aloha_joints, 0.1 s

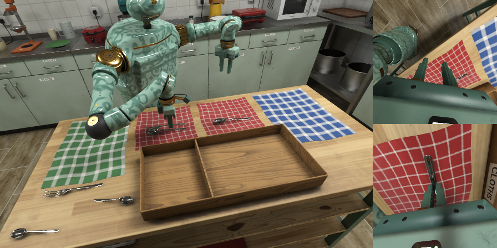R joints 70 48 -61 134 128 -136 81, 383 -191 41, -1 0 -100, 75 -66 -1, 8. L joints 110 52 -81 122 145 -123 23, 430 209 160, 0 -1 -100, 100 -3 0, 34. Torso joints 226. Base. Camera 896 -669 606, -51 58 -63, 78 62 -6
[1.927, 0.907, -1.421, 2.136, 2.525, -2.153, 0.404, 0.31, 1.220, 0.843, -1.058, 2.338, 2.233, -2.374, 1.410, 0.07, 0.226, 0.000, 0.000, 0.000]

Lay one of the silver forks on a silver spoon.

[1.927, 0.907, -1.421, 2.136, 2.525, -2.153, 0.404, 0.31, 1.206, 0.841, -1.057, 2.336, 2.216, -2.371, 1.402, 0.00, 0.226, 0.000, 0.000, 0.000]
